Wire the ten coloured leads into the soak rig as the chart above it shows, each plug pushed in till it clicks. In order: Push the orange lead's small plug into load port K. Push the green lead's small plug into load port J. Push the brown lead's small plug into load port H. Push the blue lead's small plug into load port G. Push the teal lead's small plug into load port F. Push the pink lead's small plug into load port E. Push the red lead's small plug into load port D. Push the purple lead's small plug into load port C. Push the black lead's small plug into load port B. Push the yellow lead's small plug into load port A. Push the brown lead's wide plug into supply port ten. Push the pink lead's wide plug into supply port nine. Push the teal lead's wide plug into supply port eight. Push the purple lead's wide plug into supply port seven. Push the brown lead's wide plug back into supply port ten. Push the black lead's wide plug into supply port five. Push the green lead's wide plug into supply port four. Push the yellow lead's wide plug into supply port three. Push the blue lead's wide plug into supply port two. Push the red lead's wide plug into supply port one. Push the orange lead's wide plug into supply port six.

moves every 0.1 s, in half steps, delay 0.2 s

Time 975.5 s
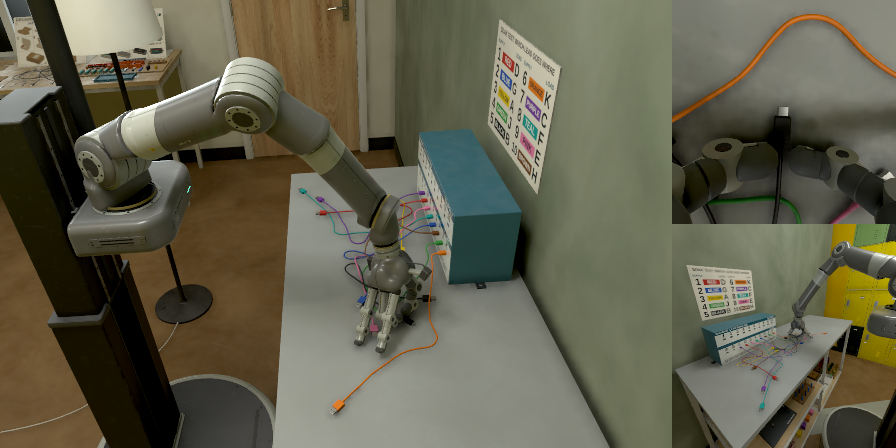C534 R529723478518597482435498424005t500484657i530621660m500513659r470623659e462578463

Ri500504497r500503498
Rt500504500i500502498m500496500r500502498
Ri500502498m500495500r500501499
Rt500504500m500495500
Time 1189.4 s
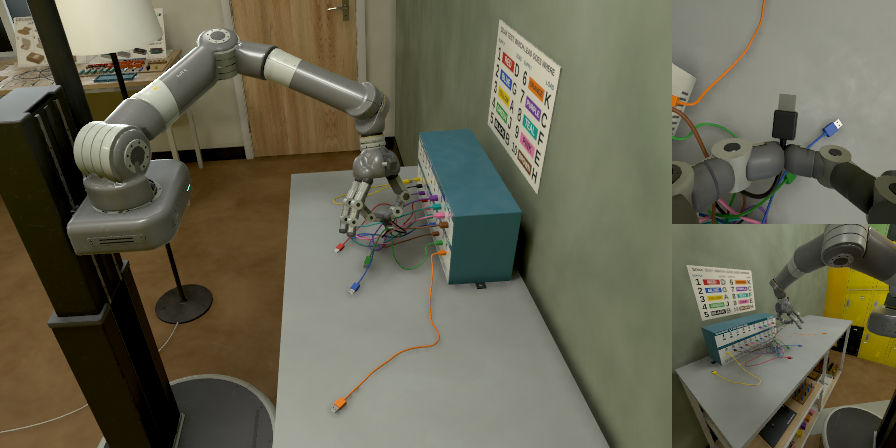C534 R522679519512590459407496465000t500489659i530595676m500508661r470595676e425592581

R504482536493464497500
R504484538493464497500
R505484542495464495500
R503486540495464495500
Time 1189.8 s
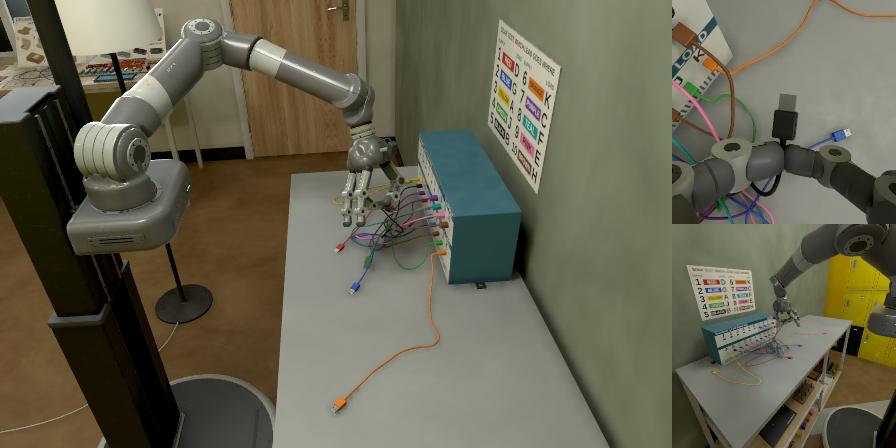C534 R523675527525588460420496440000t500489659i530595677m500508660r470595676e416586583

R503488540495464495500
R503490542494466493500
R504490548494466493500
R505492550494464493500e468476495
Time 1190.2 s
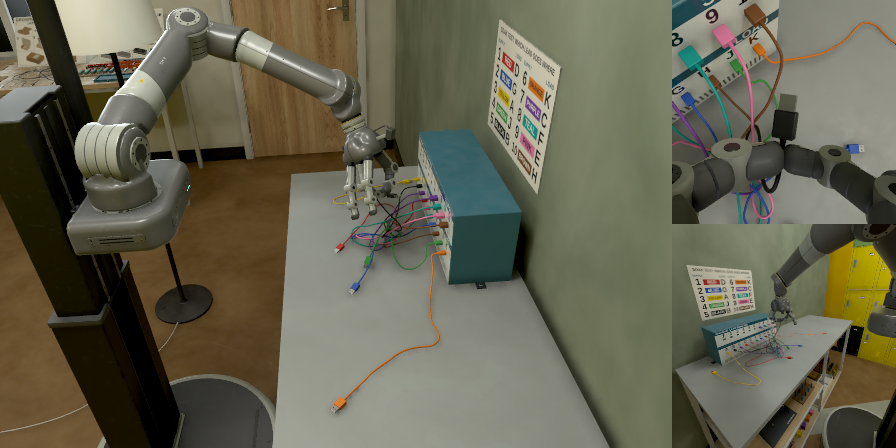C534 R524671536539586466440495420000t500488659i530595677m500508660r470595676e408580584

R506496556496464491500t500517488m500479486
R506498564496464491500
R508504576496468489500
R511516590495470487500t500515490m500479487
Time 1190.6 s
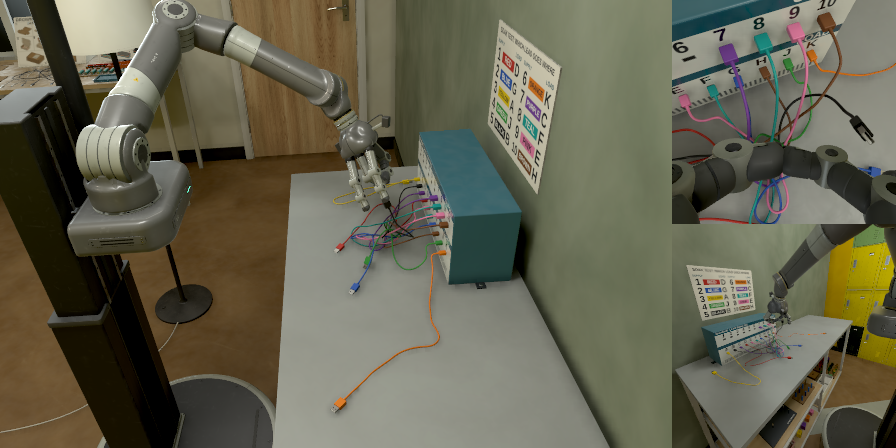C534 R525670549552582475464495407000t500490658i530595677m500506658r470595676e401575583

R521528588497474486500
R533536577497478488500i500500499
R545540550498484490500t500514490i500501499m500481487r500501499
R552542522500488492500t500510492i500494502m500486491r500494502
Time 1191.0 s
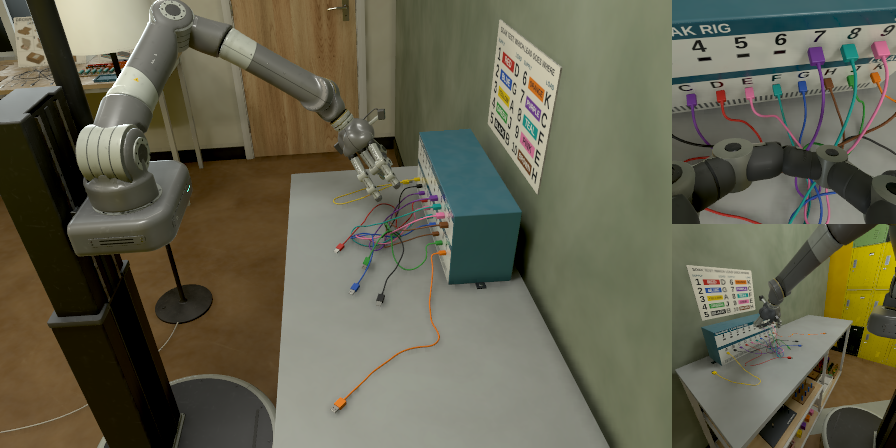C534 R529674568564576485484493401000t500489659i530595677m500506659r470595676e398575583

R548538506t500507494i500491503m500491494r500491504
R539532500502496498500t500503496i500491503m500496497r500491503
R524522499t500500498i500495502m500501500
Rt500501499i500509497r500508497
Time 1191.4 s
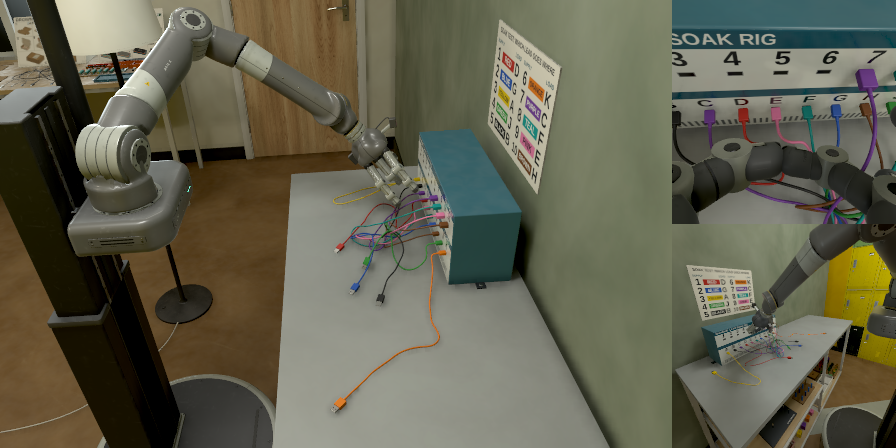C534 R539682573568573489491493401000t500489658i530590678m500506658r470590678e408580584

Rt500508495i500517493m500491495r500517493
Rt500514492m500482489
Rt500516490i500505498m500478486r500506497
Ri500498501m500479487r500498501
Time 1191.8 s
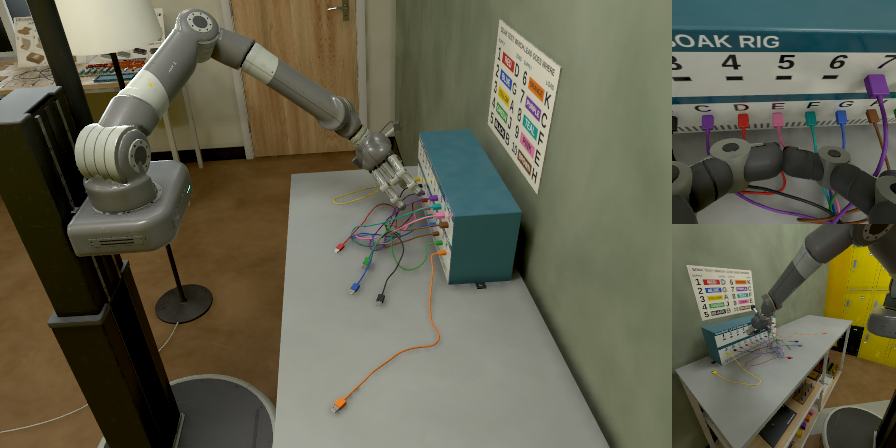C534 R542685573568572489492493401000t500489658i530597675m500507658r470597675e412581583

R494496499t500514491m500480488r500498501
R475484499500500502500t500506494i500507496m500489493r500507496
R458472497502500508500t500495499i500519488m500504500r500518489
R453458498502502518500t500489500i500520487m500513502r500520487
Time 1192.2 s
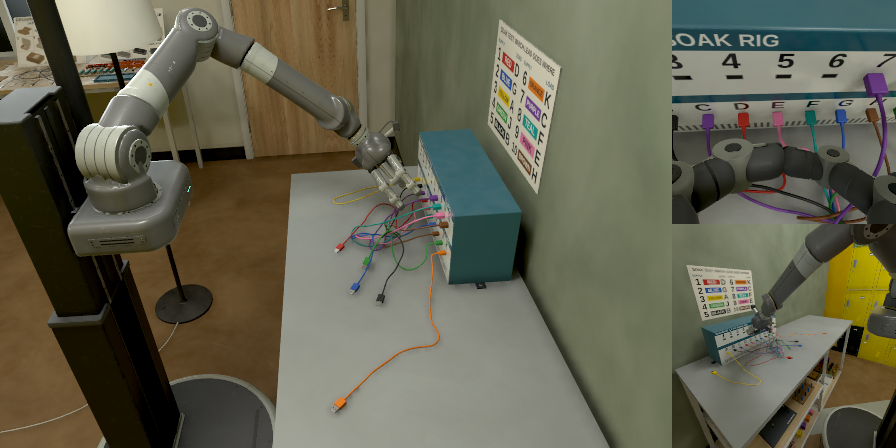C534 R541684573568572490492493401000t500490657i530598674m500506658r470599674e411580582

R456450497502504528500t500490501i500515489m500513503r500518487
R469448499502508536500t500493501i500510493
R481448498502510538500i500506495m500503501
R488450492504514536500t500499500i500504497r500502498
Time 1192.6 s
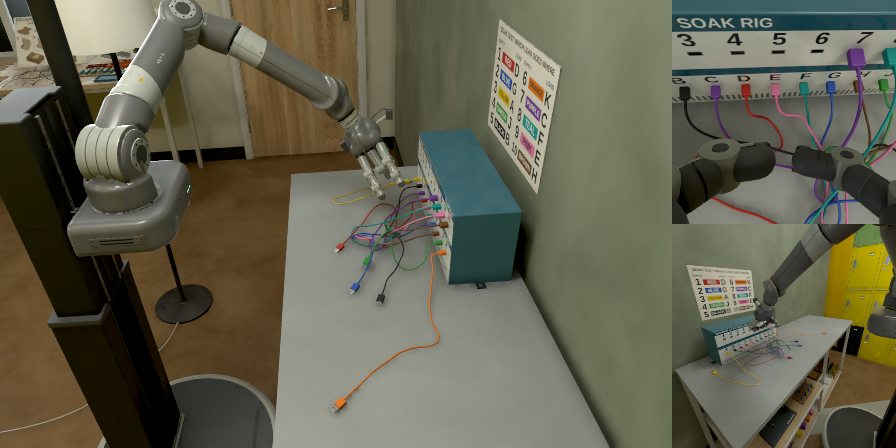C534 R531675573556582490491494401013t500480657i530619661m500517660r470621660e405573581

R490454484505518534500t500501500m500499500
R492460473506526527500
R494468460504532520500
R494476452503536512500m500499500
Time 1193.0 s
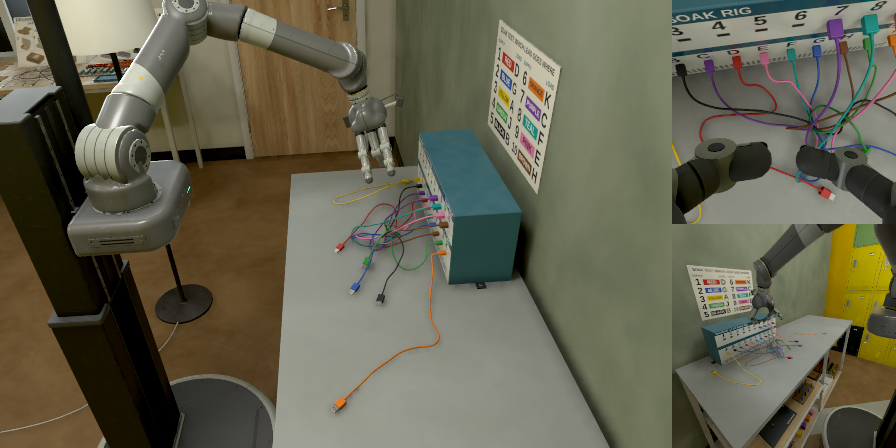C534 R527665570533594488481494402016t500479657i530625656m500519660r470624657e410569577

R497482449503538505500
R497490447502536502500t500501500m500499500
R497496447500536502500
R497502449500538502500
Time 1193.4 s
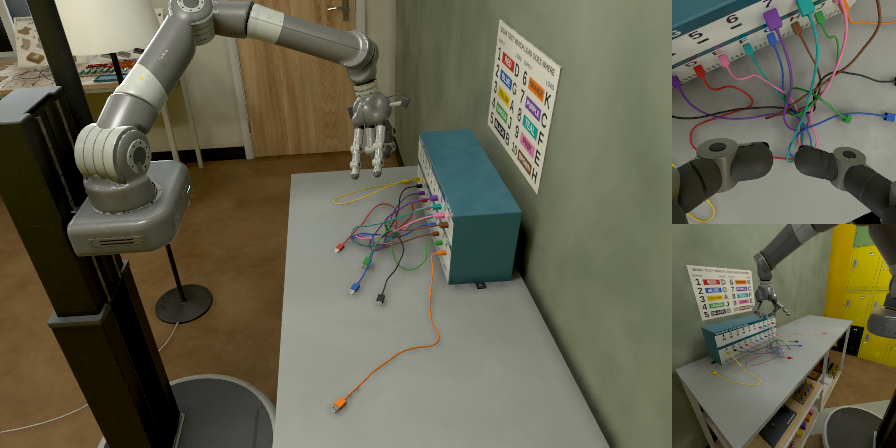C534 R526660560522596483455495411014t500480657i530625657m500518660r470625657e415569575

R500506451500538500500
R498512451500538500500
R498516451500536500500
R498520451500536500500
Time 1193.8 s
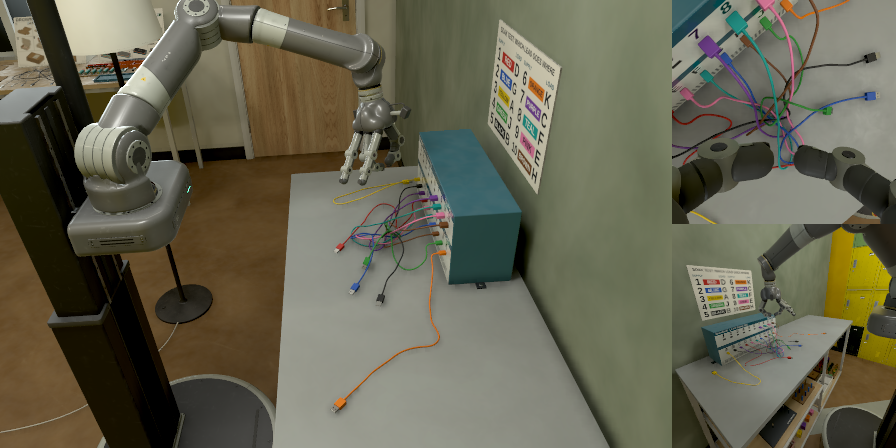C534 R525661549516596479431495428013t500481658i530625657m500517660r470625657e418572575

R498524453500538500500
R498528453500538500500
R498530453500536500500
R498534453500536500500
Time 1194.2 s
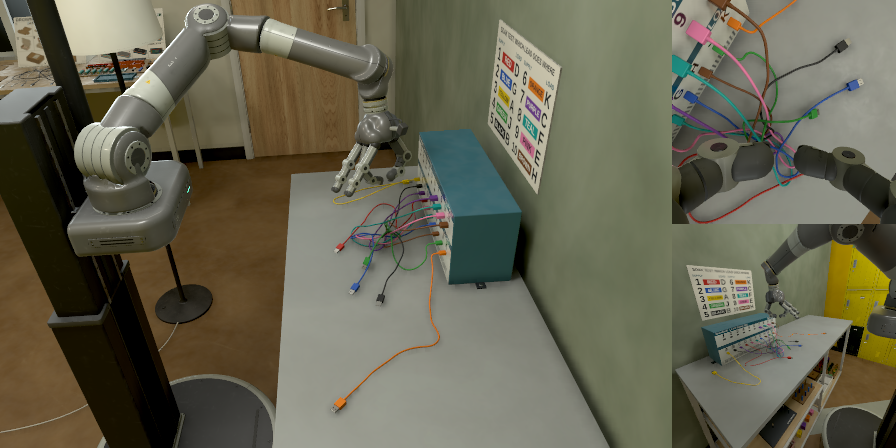C534 R524665538510596475413496451013t500481657i530625657m500517660r470625657e423577576

R498540451500536498500
R498546451502536498500
R497550449502538500500
R497556449500538500500
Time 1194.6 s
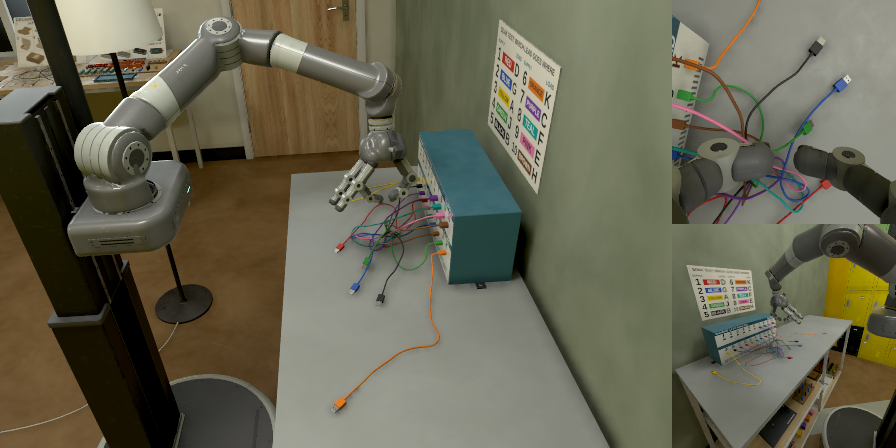C534 R524674527503596474403497477013t500481657i530625657m500517660r470625657e429585575

R497564449500536498500
R497574449500536498500
R497580449500536500500e538566486
R498584453502534500500
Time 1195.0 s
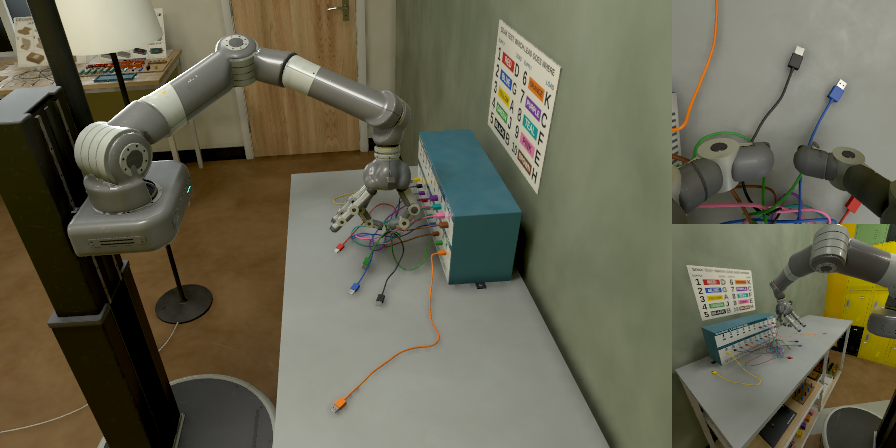C534 R523687516496597474400498506013t500481657i530625657m500517660r470625657e437595573

R497582460500530498500
R498576470500524498500
R500566480500518498500
R500554490500514498500
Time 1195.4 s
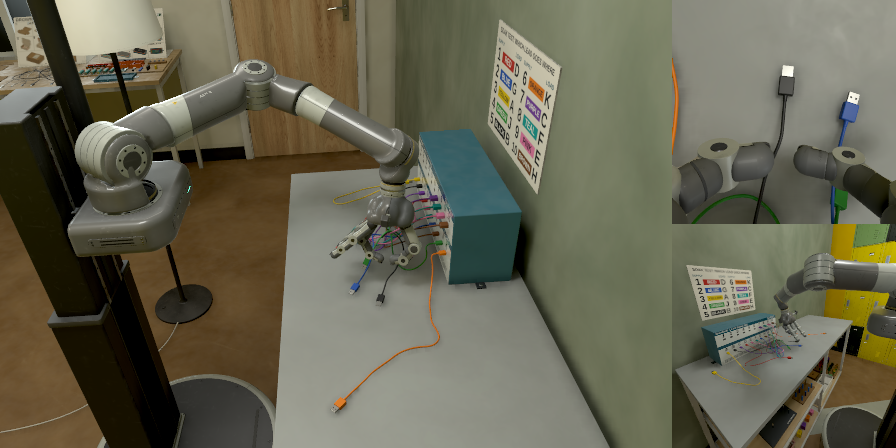C534 R522706506489596476405498532013t500481657i530625657m500517660r470625657e446609569

R499540496502510498500
R500520500
R500504498500500500500
hold
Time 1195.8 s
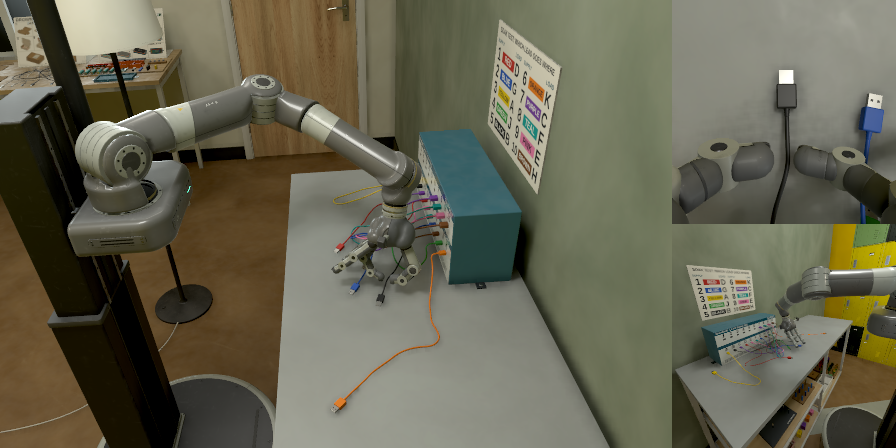C534 R522717504488597477409498541013t500481657i530625657m500517660r470625657e449618567

hold
R494502493509496496500
R488506484519494492500t500503499i500498501m500495498r500498502
R486506481523492491500t500503500i500499500m500497500r500500501
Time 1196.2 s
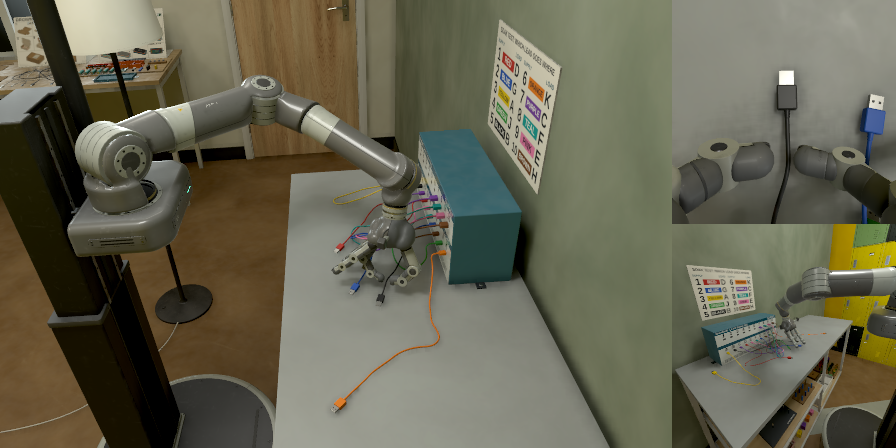C534 R522717504488597478408498540013t500481657i530625657m500517660r470625657e449618566

R488506482521492491500t500503499i500499501m500495498r500498502
R491512488511496494500t500507497i500495504m500489495r500496504
R494516491504500499500t500501500i500501500m500498500r500500499
R497516495t500503499i500496503m500495499r500499501
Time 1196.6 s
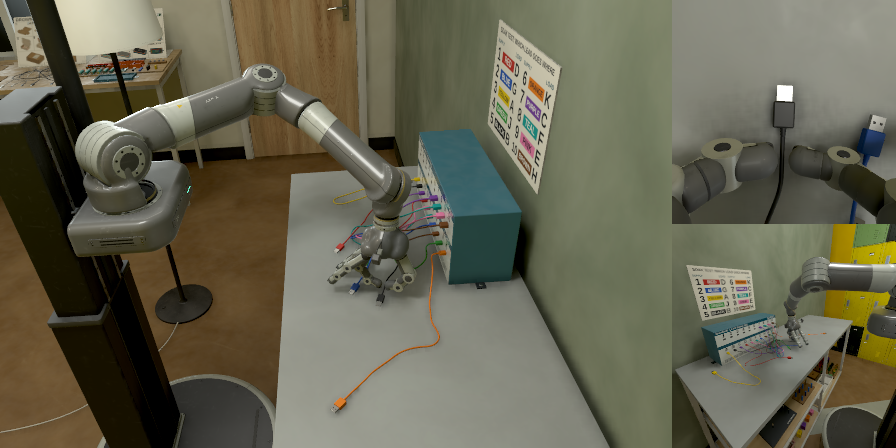C534 R520719501496600492406499535006t500483657i530624657m500513659r470623659e452611563

R499512496500500500500t500498502i500504497m500506503r500504497
R500506498
hold
hold
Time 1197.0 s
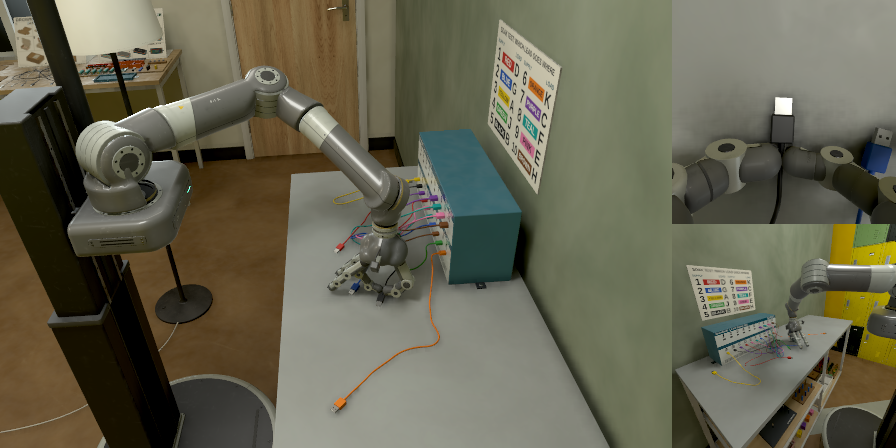C534 R519722500496600493406498535001t500485657i530623658m500510658r470624658e453611562

Rt500505500m500496501
R500500500
Rt500505500m500495500
Rt500504500m500495500
